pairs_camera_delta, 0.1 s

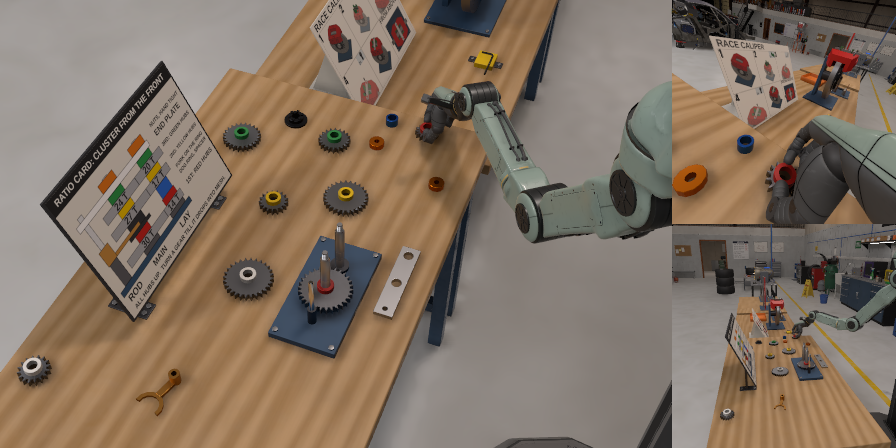R 215 -223 2144, -36 59 72, 11 -74 66, 14, tips 23 32 129, 24 79 130, 8 52 82, -13 49 73. Base. Camera 1464, 0 -67 -75

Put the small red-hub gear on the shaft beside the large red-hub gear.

position x=+0 y=+1 z=+1 grip=-14 thumb thumb_x=+1 thumb_y=+14 thumb_z=-6 index index_x=+3 index_y=-15 index_z=-7 middle middle_x=+0 middle_y=+0 middle_z=-4 ring ring_x=+0 ring_y=+1 ring_z=-3 | base forward=+0 left=+0 turn_left=+0.0
